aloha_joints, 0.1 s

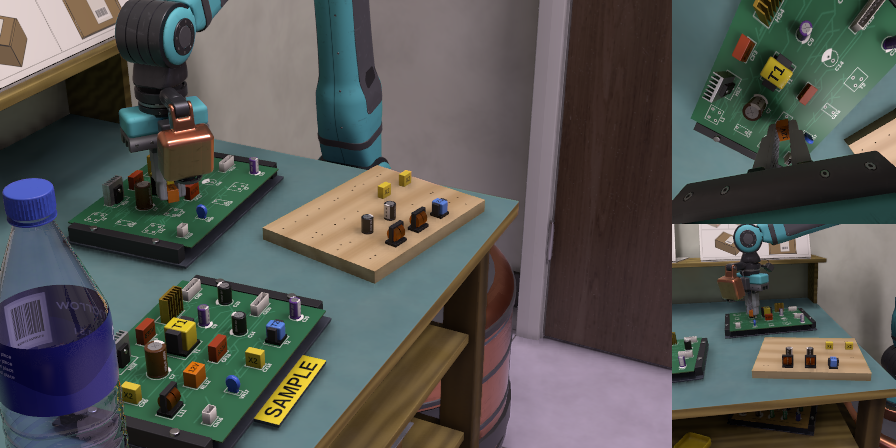R joints -10 1 104 0 75 -50, 653 107 908, 0 0 -100, -86 50 0, 15. Camera 1655 1109 1582, -72 -52 -46, -58 82 -2
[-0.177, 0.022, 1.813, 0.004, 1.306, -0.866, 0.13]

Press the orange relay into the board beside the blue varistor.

[-0.178, 0.020, 1.813, 0.004, 1.306, -0.246, 0.00]
